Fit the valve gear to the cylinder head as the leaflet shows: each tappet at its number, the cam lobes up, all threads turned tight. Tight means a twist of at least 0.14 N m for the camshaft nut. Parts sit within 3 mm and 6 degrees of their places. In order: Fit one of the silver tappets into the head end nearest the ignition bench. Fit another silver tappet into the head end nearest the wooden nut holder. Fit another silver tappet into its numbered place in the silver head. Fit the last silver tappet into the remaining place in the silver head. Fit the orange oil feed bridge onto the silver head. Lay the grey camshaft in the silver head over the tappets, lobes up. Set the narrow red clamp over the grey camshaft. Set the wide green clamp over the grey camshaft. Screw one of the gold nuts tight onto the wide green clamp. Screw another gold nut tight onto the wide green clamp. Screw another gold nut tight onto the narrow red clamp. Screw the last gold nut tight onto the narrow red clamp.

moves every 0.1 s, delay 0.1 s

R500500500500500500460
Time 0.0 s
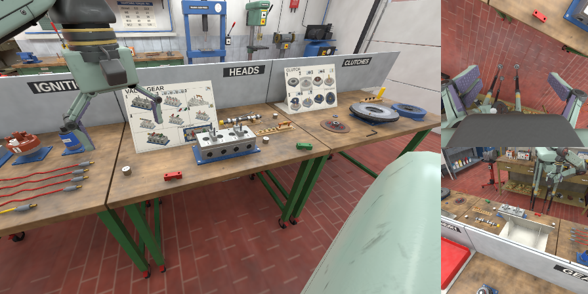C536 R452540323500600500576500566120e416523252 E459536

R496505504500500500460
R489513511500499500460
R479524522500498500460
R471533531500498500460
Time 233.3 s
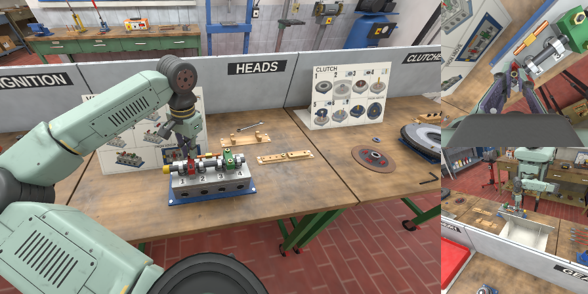C544 R474593346499600500582501442011e414556283 E490544

R501500502500479500510
R501500502500459500500
R501500501500450500500
R500500500500448500500e503479492
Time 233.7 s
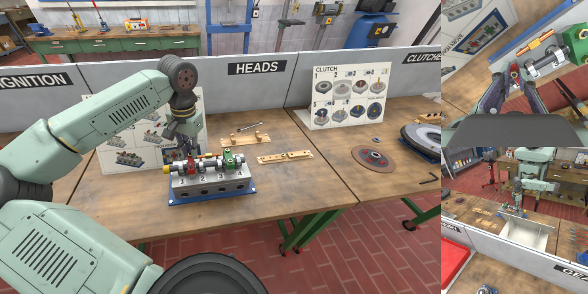C544 R474593347499600500594501466019e415553282 E490544

R500500500501449500500
R500500500501449500500
R500500500500449499500
R499500501500450499500
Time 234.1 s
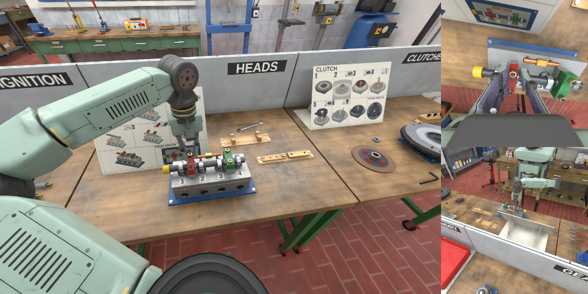C544 R474593347499600500592501540021e416544279 E490544

R499500501500450500500e502493497
R500500500500452500500
R500500500500471500500
hold
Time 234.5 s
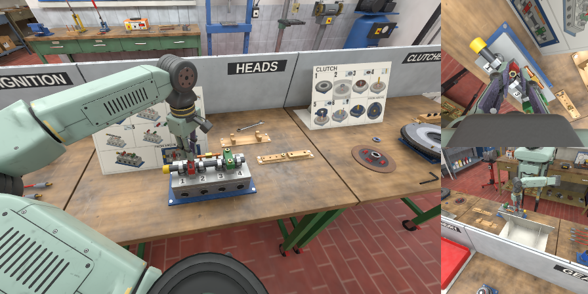C544 R474593347500600499538501592021e418538277 E490544

R500500500500498500500
hold
hold
R500500500500505500479
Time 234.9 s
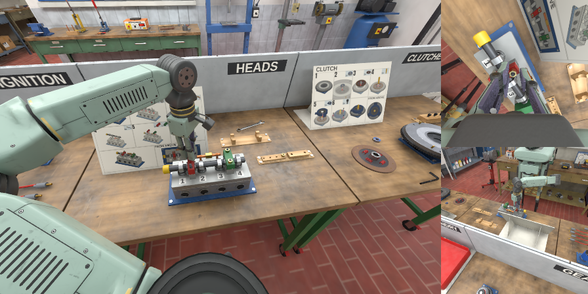C544 R474593347500600499534501594021e418538277 E490544

R500500500500512500500
R501500500500530500500
R501500500500550500500
R501500501501559499500
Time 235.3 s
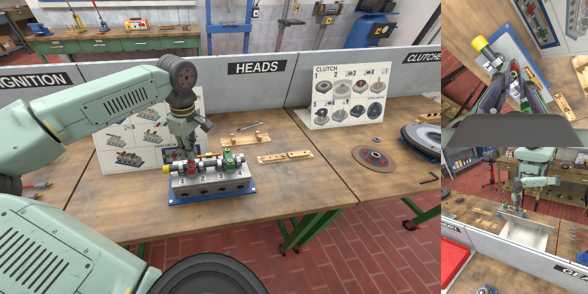C544 R474593346499600499553501585013e417541278 E490544

R501500501500561499500
R501500501500563500500e498509504
R502500501501560500500e500503502
R501500502501539500500
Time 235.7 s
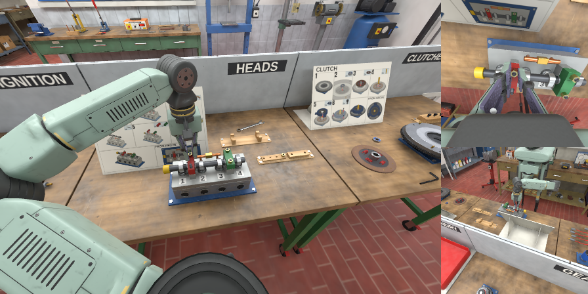C544 R474593346499600499599501515012e415549281 E490544

hold
R501500502500504500500
hold
hold
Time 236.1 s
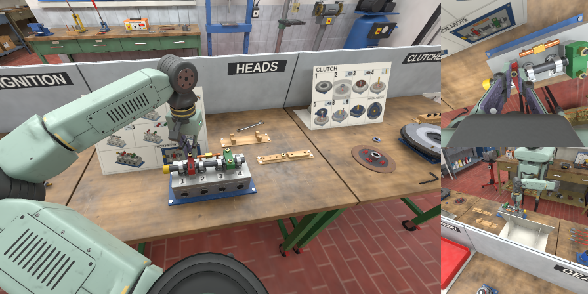C544 R474593346499600499598501481011e415550281 E490544

R501500501501522499500
R501500501501539499500
R501500501501532500500
R501500501500514500500
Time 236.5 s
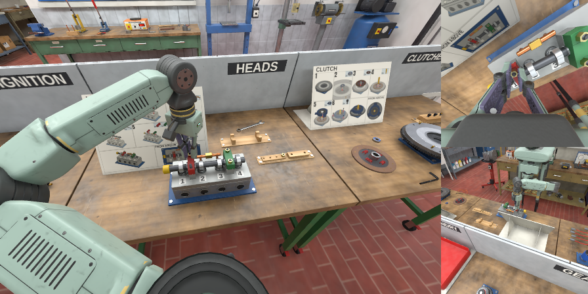C544 R474593346500600500590500456012e415554282 E490544

hold
hold
R501500501501500500514
hold
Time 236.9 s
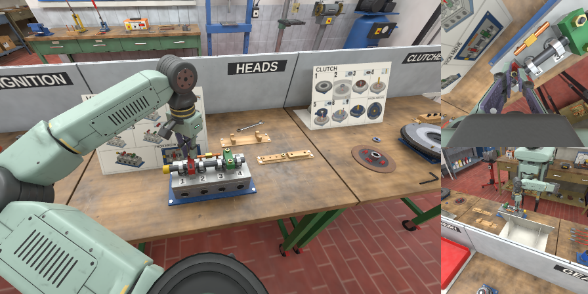C544 R474593346499600500584500445011e415555282 E490544

hold
hold
R500498500
R501489501500499500500
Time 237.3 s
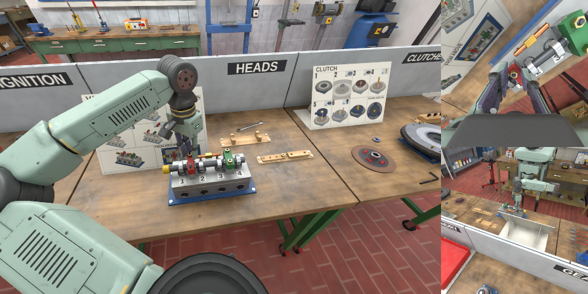C544 R474593346499600501584501445025e415555282 E490544

R504480503500497500500
R520480512500486500500
R537485523500474500500e525471530
R548493530500466500500
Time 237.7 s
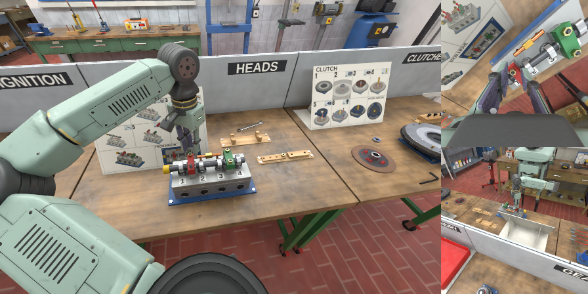C544 R480586350499600500591501458025e421547290 E490544

R551499531500463500500
R554503531500462499500
R555506529501461499500
R555511523501461500500e539501538
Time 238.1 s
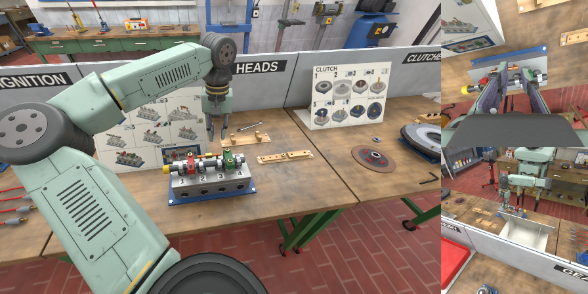C544 R501585363499600499600501509025e437538306 E490544

R557516518501461500500e539506537
R558521513501461500500e539504531
R559523509501461500500e540511531
R558525506501461499500e539515528
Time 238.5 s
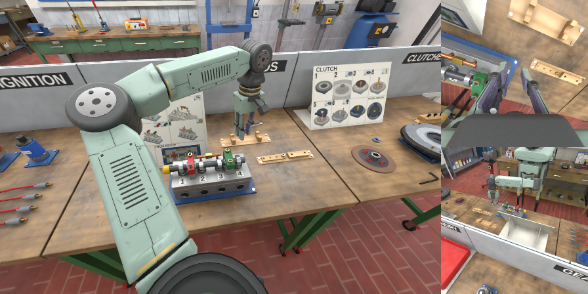C544 R522591370499600499583501556025e450539317 E490544

R558527506501461499500
R557526506501462500500
R556525506501463500500
R552524506501466499500
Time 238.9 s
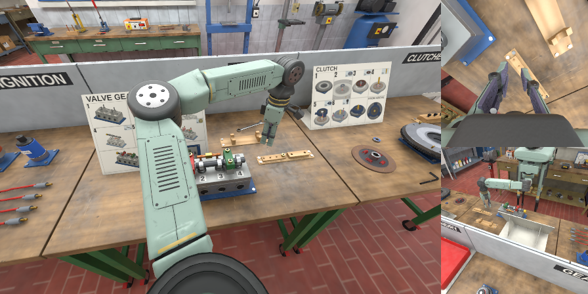C544 R549602373499600499535501594025e473544330 E490544

R545524505501470499500
R527523503501481499500
R511523501
R502517500500498499500
